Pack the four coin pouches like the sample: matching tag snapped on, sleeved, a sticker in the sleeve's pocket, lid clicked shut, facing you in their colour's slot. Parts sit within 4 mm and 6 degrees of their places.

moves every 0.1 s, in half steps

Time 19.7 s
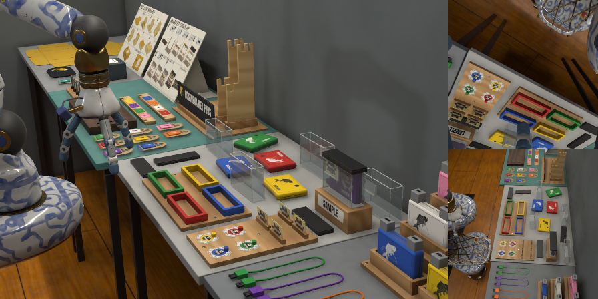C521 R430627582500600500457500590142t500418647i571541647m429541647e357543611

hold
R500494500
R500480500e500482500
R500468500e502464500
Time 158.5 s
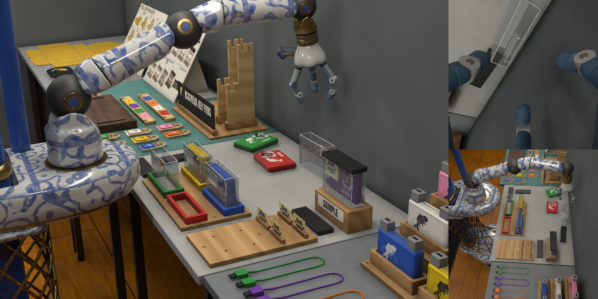C521 R555638716515599507590483541076t500454647i540523647m460523646e467586692

R511574504
R513574504
R513574504
R513570504
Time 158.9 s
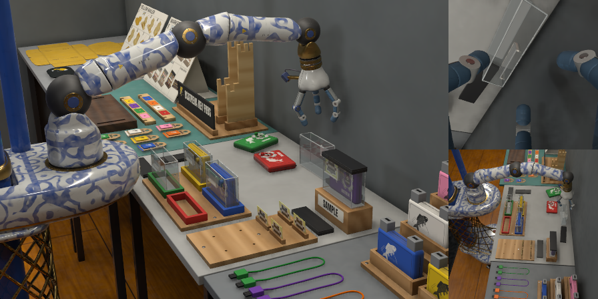C521 R558654717515599507590483541076t500454647i540523647m460523646e470592694

R511558504500500498500
R508542503
R504522501
hold
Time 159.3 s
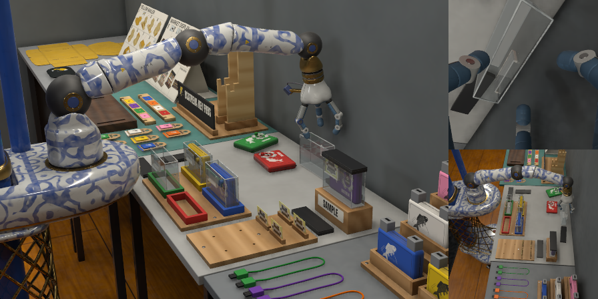C521 R560664718516598507590483541076t500454647i540523647m460523646e471598694

hold
hold
R497510495
R495520491
R497524493
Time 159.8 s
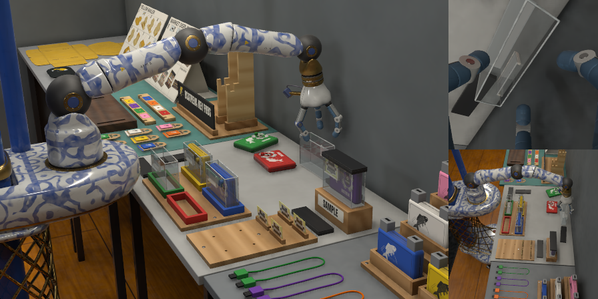C521 R560666717516598507590483541076t500454647i540523647m460523646e471596694

R499524496
R498522498
R498518498
R500510500
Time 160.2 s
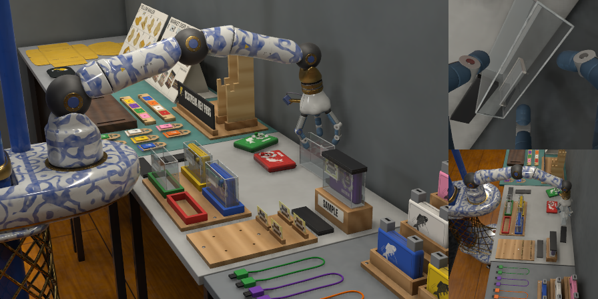C521 R559672716516598507590483541076t500454647i540523647m460523646e471597694

R500506500
hold
hold
hold
Rt500506500i495497500m505497500
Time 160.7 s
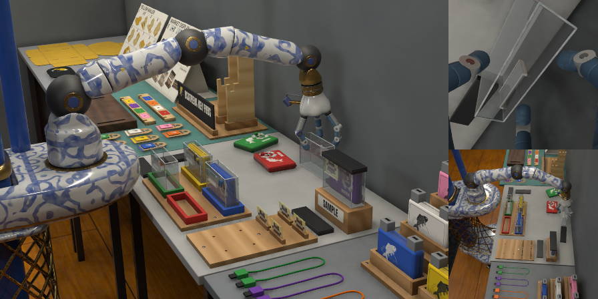C521 R559672716516598507590483541075t500454647i539523647m460523646e471597695

R498502500t500511500i490494500m510494500
R498504500t500512500i490494500m510494500
R498502500i491494500m510494500
R498502500t500504499i495497499m504497499
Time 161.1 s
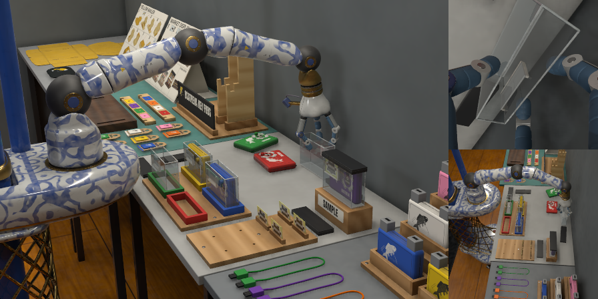C521 R559673716516598507590483541052t500465647i529517647m471517647e471597695

R498498498t500507498i493496498m507496498
R496476497500502500500t500509497i491494496m509494496
R491448494500510502500
R469422478503528507500t500511497i492494497m508494497
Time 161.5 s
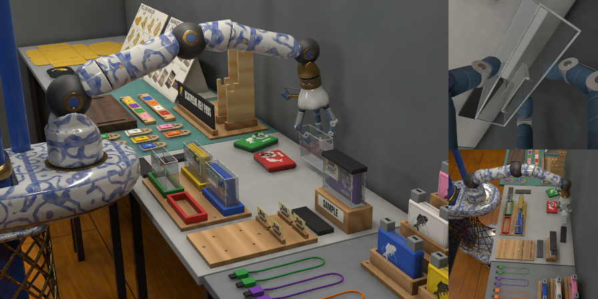C521 R557666715515599507592484535045t500466646i524516645m476516645e470593695

R450408463504548511500m506494498
R435414454504562513500e450412505
R429430451503570515500e448422507
R428444449501572516500
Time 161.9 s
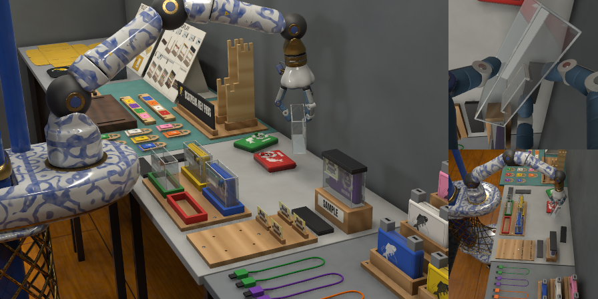C521 R545650706510599505599491495043t500467646i522516644m477516645e459574695

R428452447501572516500
R428460447500574514500
R426464446498574514500
R426468446495572515500
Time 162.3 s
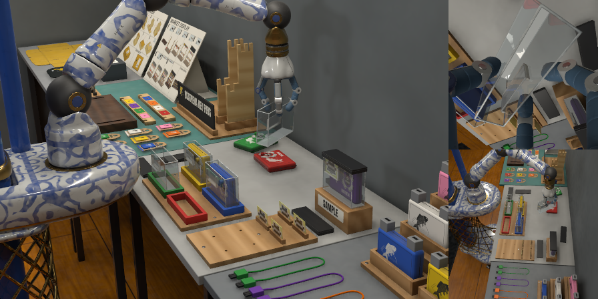C521 R526640693501600503578501437043t500467646i522516644m477516644e448561695

R428472447493572515500
R428478447492574513500
R426480446492574513500e460474505
R428484447490572512500
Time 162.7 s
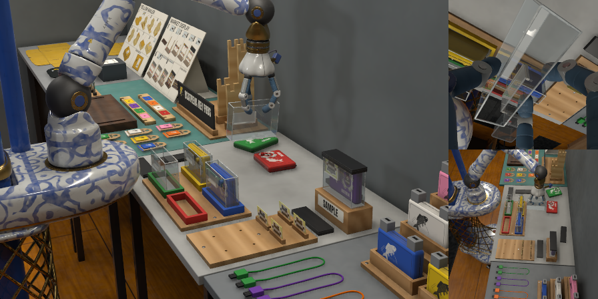C521 R512635682493600500539503408043t500467646i522516644m477516644e438553695

R430488449488572512500
R428490449488572512500
R426494446486572512500
R428500447484572509500
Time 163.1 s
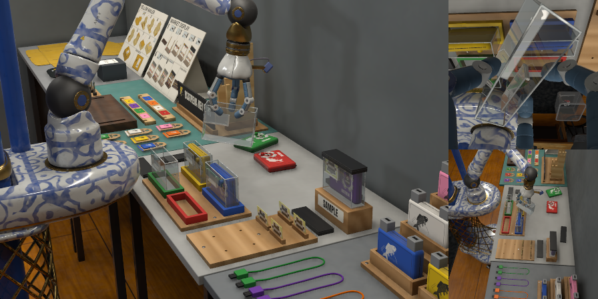C521 R496634671485599498485496401043t500467646i522516644m477516645e431549694

R428504447482570509500e476494512
R428510449480570511500
R428518449480572511500i496493498
R428532447478572508500
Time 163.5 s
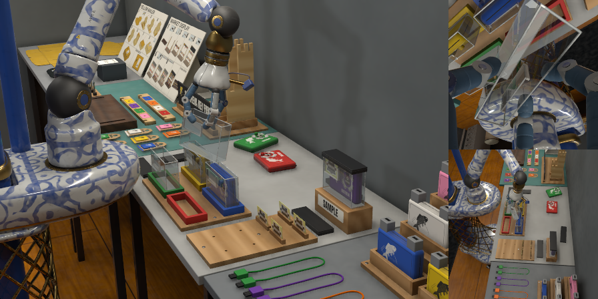C521 R480636659477597496436482425043t500467646i522516644m477516645e426548697

R432550449478566508500
R446576460481552507500
R464594473485536503500
R480584484491518503500
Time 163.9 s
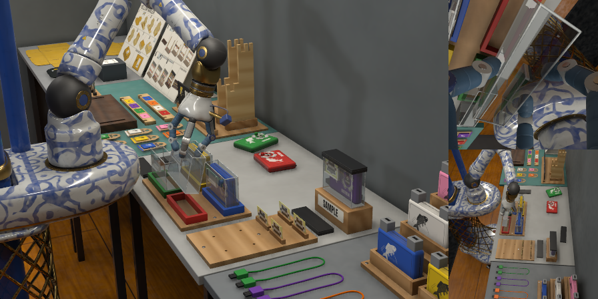C521 R467655650470595494413470461043t500467646i522516644m477516644e433554703

R493560495
R500530500
R500508500
hold
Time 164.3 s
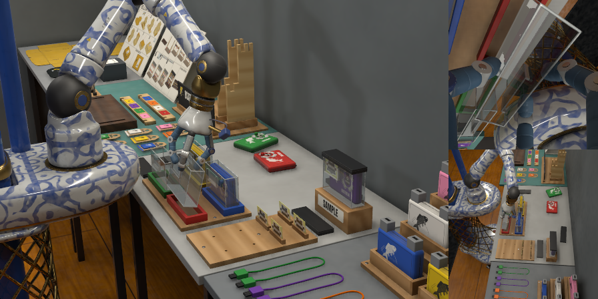C521 R467661650470595493413469461043t500467646i522516644m477516644e438558704

hold
hold
hold
R498502502501502492500
R497506506502502488500
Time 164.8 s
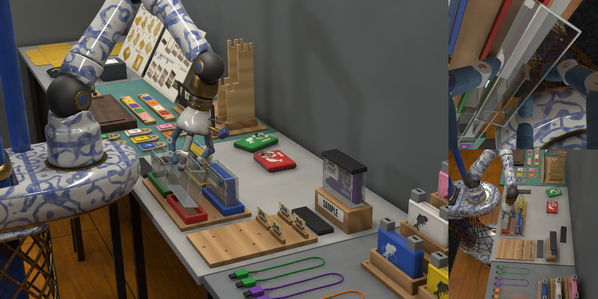C521 R467661650472596494412472462043t500467646i522516644m477516644e437557703

R497510504501500492500
R500516500
R502516500
R502514498
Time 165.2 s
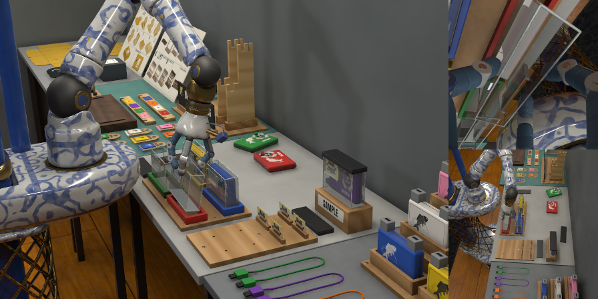C521 R467665651475597495411475462043t500467646i522516644m477516644e437557703

R503508494
R505504493
R506504501494500497500
R505506509491498492500
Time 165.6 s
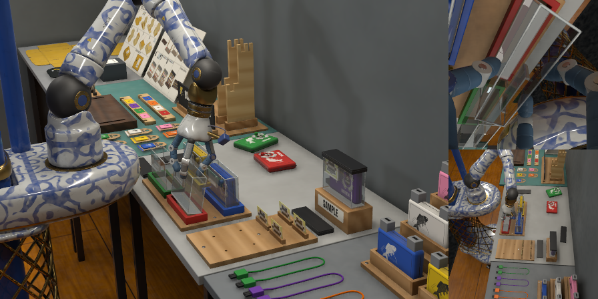C521 R468666650477597492411476462043t500467646i522516644m478516644e438558704

R495506505496500487500
R484508499505500483500
R478510496509500481500
R478512498509500481500
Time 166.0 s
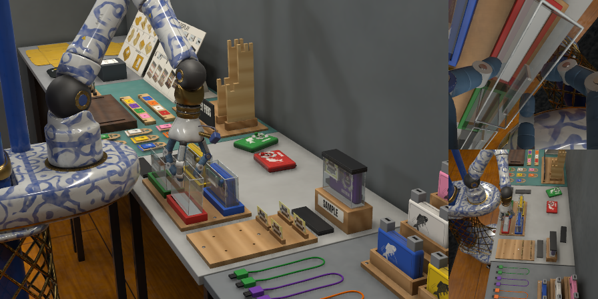C521 R465667650490599495408489462041t500467646i522516644m480516644e433553700

R486516502i495494499m500493500
R494516501501498496500
R498514500
R498508500m503494498
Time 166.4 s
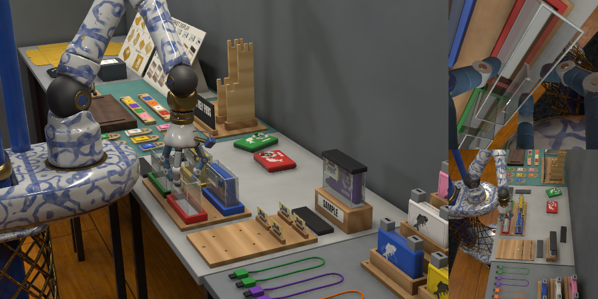C521 R464671650494600496408493461041t500467646i521516645m479516645e432551697

hold
R500502502
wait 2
Rt500510497m502495498
R500498502t500504499i502497500m497498500
Rt500495500i511503501m488503502
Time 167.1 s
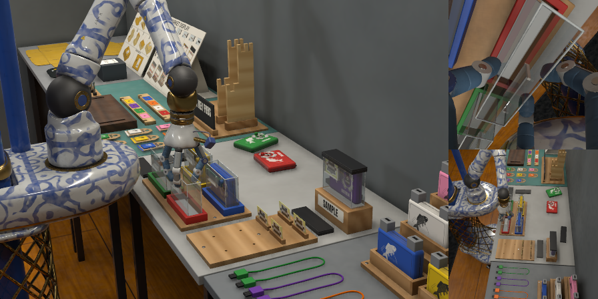C521 R464671650494600496408493461042t500467646i521516645m479516644e432551697

Rt500488500i518507502m482507502
Rt500488500i518507501m482506502
Rm490504500
Rt500497500i504502500m496502500
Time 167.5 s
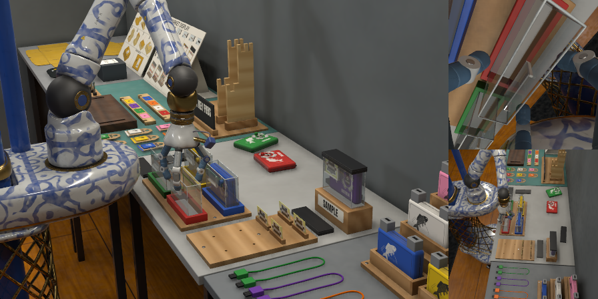C521 R464671650493600496408493461076t500454646i540523646m460523646e432551697

R500496500t500498500i502501500m498501500
R500474500t500493500i506503500m494504500
R500448500t500488500i511506500m489506500
R501422504502494500500t500484500i514508500m486508500
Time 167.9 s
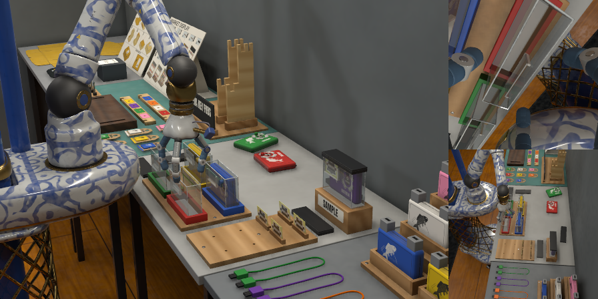C521 R464663650494600497409493460093t500445647i547527647m453527647e427548697

R506408513502484500500t500483500i515509500m485509500e426476507
R513424531500464500500t500483500i516509500m484509500e432480506
R520448548500444500500t500486501i516509500m484509500
R523470555502434500500t500483498i516509497m484509497
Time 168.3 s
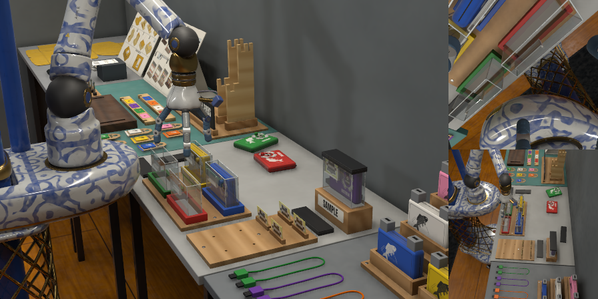C521 R467648658496600495426494433139t500424647i568539647m432539647e412543697

R524482557502430500500t500486496i511506496m489507496
R524490561502430502500m494504497
R524496561502430502500
R526500559500428500500
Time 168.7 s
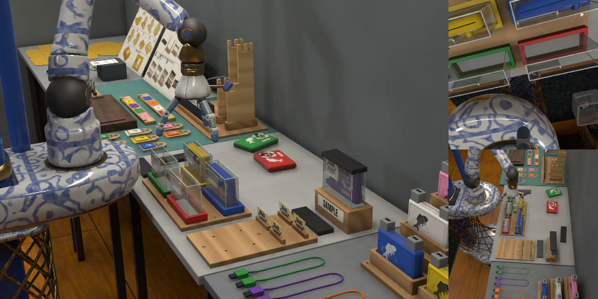C521 R473646671497600494472493404142t500412643i576543643m424544644e408541694

R524502557500430500500
R524504559502430500500
R524508559502430502500
R524508559500430502500
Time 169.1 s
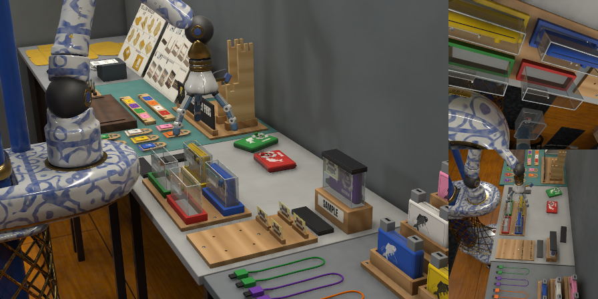C521 R478648685500600492527492404142t500412643i576544643m424544644e410541693

R524508559498432502500
R524510557498432502500
R524512559500430502500
R524514559500430502500
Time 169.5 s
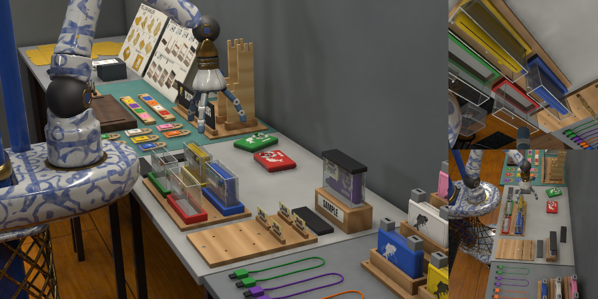C521 R484650698503600491573492432142t500412643i576544643m424544644e413543697

R524514559497430504500
R524514559495430503500
R524516559495430503500
R524516559495430503500
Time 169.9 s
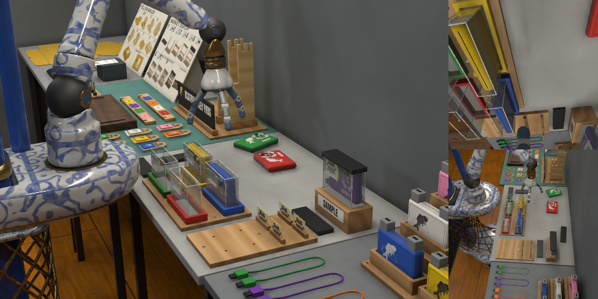C521 R489653712505599488598492481142t500412643i576544643m424544644e418547702

R524516559495430505500e520522526
R524518559495432505500e522524526
R524518559495430505500e524524523
R524518559495430505500e524526523
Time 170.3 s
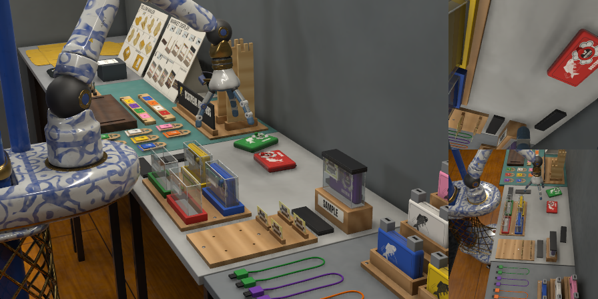C521 R495657725508599487594497535142t500412643i576544643m424544644e424553708

R524520559493430505500
R524520559493430505500
R524520557493432505500
R524520559491430505500
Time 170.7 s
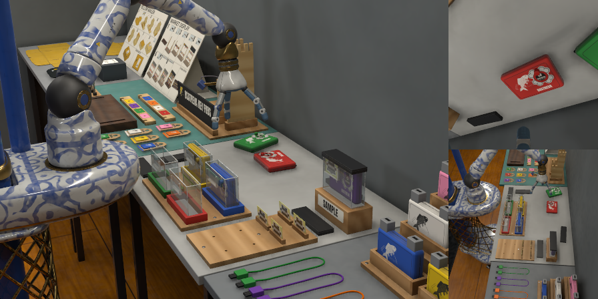C521 R500662738511598485562505578142t500412643i576544643m424544644e430560713

R524522561491430506500
R524522559491432506500
R524522559491432506500
R524524559490430508500
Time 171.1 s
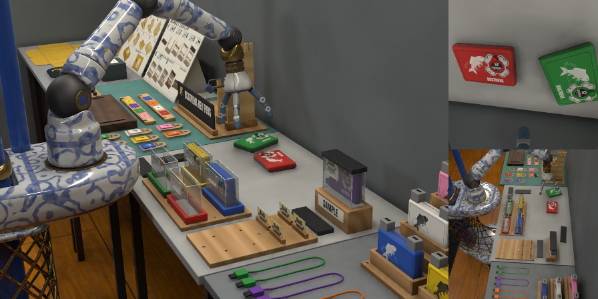C521 R505666750513598484519514597142t500412643i576544643m424544644e437569718

R524526559490430508500
R524526559489432506500
R524526559489432506500
R524528557488434508500
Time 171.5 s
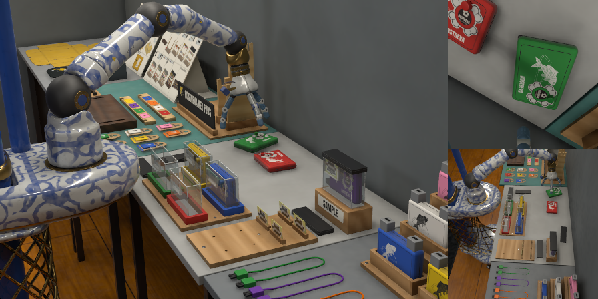C521 R511673765516597482460523589142t500412643i576544643m424544644e444583723

R523528553488438508500
R517526542491452505500
R511522528495468503500
R505512515500484502500
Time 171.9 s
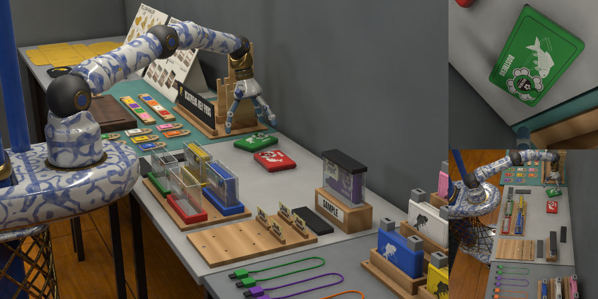C521 R514678773518597481433526570142t500412643i576544643m424544644e449600727

hold
hold
R500498500500500500500
hold
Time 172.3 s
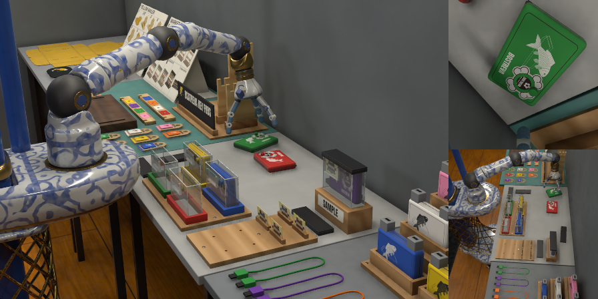C521 R515678773518597481432526569142t500412643i576544643m424544644e449601727

hold
R503512496
R503524496
R503528496
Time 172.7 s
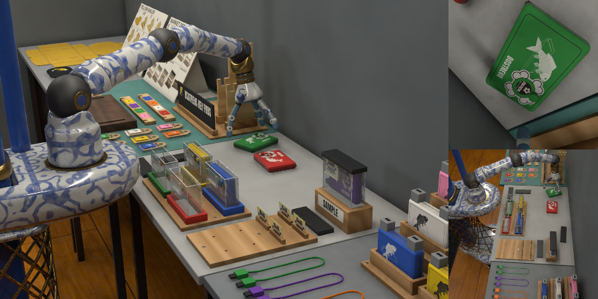C521 R515682773518597481432526569142t500412643i576544643m424544644e449602727

R503526496
R502524498
R500520500
R500514500
